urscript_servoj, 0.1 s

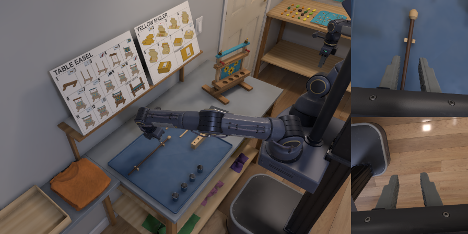R joints 0 -34 -43 120 -39 75 -33, 124 -466 284, 0 0 -100, -1 -100 0, 32. L joints 37 63 28 43 -24 77 -105, 598 410 104, 3 -36 -93, -100 -7 0, 27. Torso joints 552. Base. Camera -70 1116 1159, 45 -57 -69, -79 -62 0
servoj([-0.0034, -0.5928, -0.7525, 2.0861, -0.6837, 1.3104, -0.5837]) # right
rq_move(181) # right
servoj([0.6470, 1.1007, 0.4910, 0.7494, -0.4126, 1.3475, -1.8287]) # left
rq_move(192) # left
set_torso([0.552])
set_base([0.000, 0.000, 0.0000])

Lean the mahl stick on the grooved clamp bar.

servoj([-0.0028, -0.5932, -0.7523, 2.0865, -0.6845, 1.3105, -0.5838]) # right
servoj([0.6271, 1.2038, 0.4760, 0.5504, -0.4420, 1.4469, -1.9568]) # left
